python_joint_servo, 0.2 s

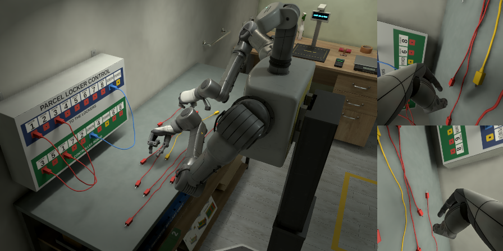R joints 68 73 -118 127 -4 -69 77, 544 -358 140, 24 -55 -80, 91 41 -1, 10, tips 15 32 134, 16 69 135, 7 47 80, -11 43 71. L joints 28 -4 -61 83 -31 -107 39, 532 -15 77, 6 64 -77, -100 10 0, 10, tips 16 -32 134, 16 -70 135, 7 -47 80, -11 -44 71. Torso joints 873. Base. Camera -124 987 1028, 36 -75 -56, -89 -46 3
right.servo_j([1.184, 1.278, -2.053, 2.224, -0.064, -1.207, 1.341])
right.gripper.move(0.010)
right.move_thumb(0.015, 0.032, 0.134)
right.move_index(0.016, 0.069, 0.135)
right.move_middle(0.007, 0.047, 0.080)
right.move_ring(-0.011, 0.043, 0.071)
left.servo_j([0.484, -0.074, -1.070, 1.452, -0.537, -1.868, 0.683])
left.gripper.move(0.010)
left.move_thumb(0.016, -0.032, 0.134)
left.move_index(0.016, -0.070, 0.135)
left.move_middle(0.007, -0.047, 0.080)
left.move_ring(-0.011, -0.044, 0.071)
torso.move(0.873)
base.move(0.000, 0.000, 0.000)

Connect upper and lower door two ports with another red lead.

right.servo_j([1.130, 1.273, -2.042, 2.105, -0.032, -1.211, 1.424])
right.move_thumb(0.016, 0.032, 0.134)
right.move_index(0.017, 0.070, 0.135)
left.servo_j([0.548, -0.059, -1.106, 1.392, -0.452, -1.859, 0.762])
left.move_thumb(0.015, -0.033, 0.134)
left.move_index(0.016, -0.069, 0.135)
left.move_ring(-0.011, -0.043, 0.071)
